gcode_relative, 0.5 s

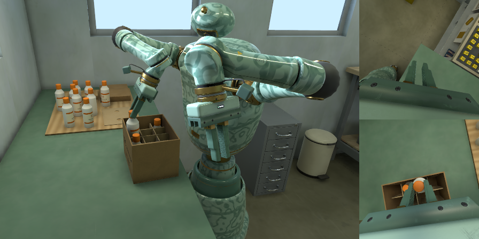R 463 22 211, 44 -11 -89, -24 -97 0, 25. L 457 487 294, -1 35 -94, 100 0 -1, 16. Base. Camera 819 862 617, -50 -75 -43, -84 54 4

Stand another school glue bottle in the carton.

T1 G91 G1 X0.3 Y-0.2 Z-57.9 A0.0 B0.0 C0.0 S14.6
